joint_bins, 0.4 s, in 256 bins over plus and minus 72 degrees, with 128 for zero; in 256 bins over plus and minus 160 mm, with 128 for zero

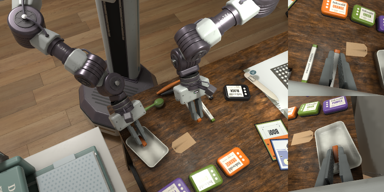R joints 74 -19 -108 64 -24 -26 -77, 520 345 775, 42 63 -66, 83 -56 0, 13. L joints 108 80 -131 130 -71 -48 2, 392 499 810, 40 41 -82, 71 -71 0, 13. Torso joints 646. Camera 806 439 1553, -51 -16 -85, -31 95 0

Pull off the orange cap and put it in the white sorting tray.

128 128 128 127 129 129 128 69 128 128 128 128 128 128 128 0 128
